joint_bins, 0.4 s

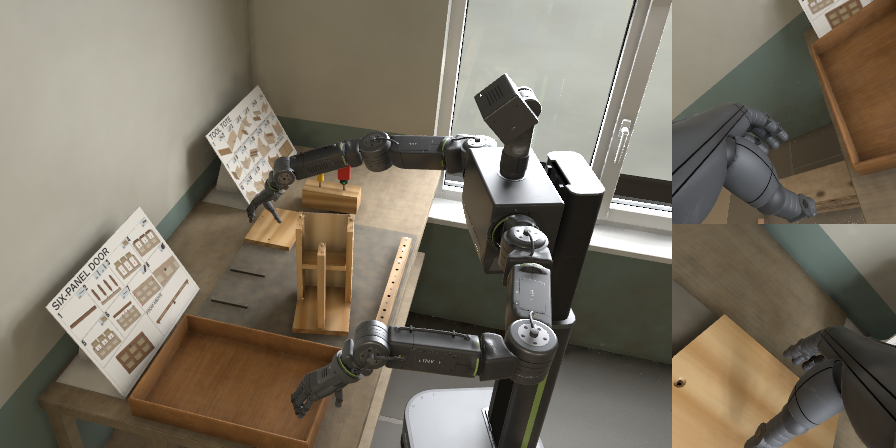R joints 78 35 -102 32 90 -45 23, 678 -416 867, -15 5 -99, 93 -34 -16, 81, tips 13 -11 103, 18 88 105, 4 90 105, -11 90 102, -24 88 86. L joints 89 81 -85 89 84 -57 10, 539 481 1050, -1 0 -100, -100 0 1, 61, tips 12 -2 105, 18 -76 105, 3 -76 105, -11 -77 102, -23 -78 91. Torso joints 749. Base. Camera 575 1369 2134, -6 -81 -58, -100 6 2

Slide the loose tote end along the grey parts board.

126 133 126 139 123 132 137 255 128 128 128 128 128 128 128 128 128 128 128 128 128 128 128 128 128 128 128 128 128 128 195 128 128 128 128 128 128 128 128 128 128 128 128 128 128 128 128 128 128 128
